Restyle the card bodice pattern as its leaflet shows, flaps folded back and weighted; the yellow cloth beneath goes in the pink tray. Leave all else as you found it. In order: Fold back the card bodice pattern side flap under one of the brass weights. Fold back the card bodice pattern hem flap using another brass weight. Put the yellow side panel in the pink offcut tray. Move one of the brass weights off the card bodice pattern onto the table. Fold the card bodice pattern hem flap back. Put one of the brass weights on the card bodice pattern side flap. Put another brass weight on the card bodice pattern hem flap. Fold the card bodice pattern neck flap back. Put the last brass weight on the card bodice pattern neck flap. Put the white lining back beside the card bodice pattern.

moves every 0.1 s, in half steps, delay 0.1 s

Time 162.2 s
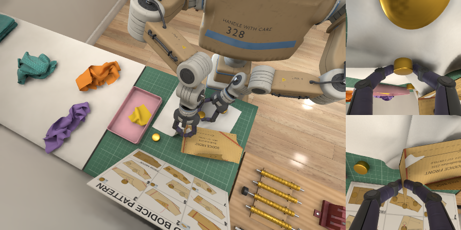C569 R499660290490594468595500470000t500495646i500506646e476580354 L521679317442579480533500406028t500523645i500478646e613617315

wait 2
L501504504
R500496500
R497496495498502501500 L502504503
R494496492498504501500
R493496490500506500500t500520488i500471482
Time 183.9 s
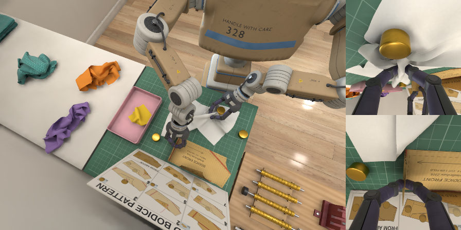C569 R489674282484593467590500457000t500495645i500507646e477590350 L533677316440576475538500408000t500506648i500491648e624619312

hold
hold
hold
Rt500515491i500478488 L492498503
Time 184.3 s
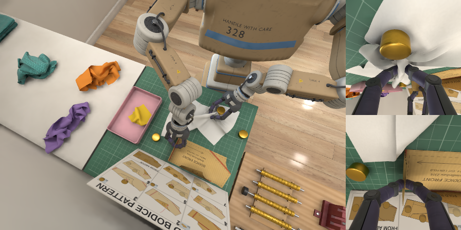C569 R489674282484593467590500457000t500495645i500507646e477591350 L533678316440576475538500408000t500506648i500491648e625619312

Rt500505498i500492497 L483498507
Rt500499500i500501500 L478500510
R499496503t500497500i500503500 L478500510
R499484503t500495500i500505500 L478500510
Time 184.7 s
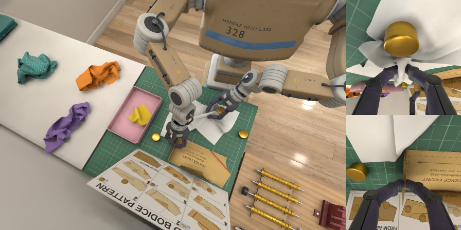C569 R489674282484593467590500457000t500493646i500509647e477591350 L528678317440577476538500408000t500506648i500491648e620619313

R499470503t500482500i500517500 L481498511
R502472503t500471500i500527500 L488498508
Rt500473500i500526500
hold
